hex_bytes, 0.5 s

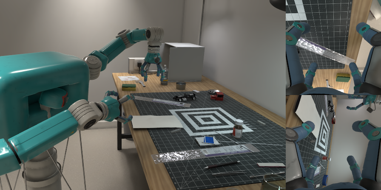R -65 306 815, 46 18 87, 69 -69 -23, 85, tips 0 -49 124, 49 0 123, 0 49 123, -50 0 123. L 55 280 1178, -2 100 6, -58 4 -82, 100, tips 0 56 123, 56 0 123, 0 -57 123, -56 0 123. Camera 1228, 1 31 95, 100 -3 0

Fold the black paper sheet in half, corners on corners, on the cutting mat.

80080080080080080052B80080080080080080080080080080080080074261F7937F48037FE34D800800800800800800800800800800800800
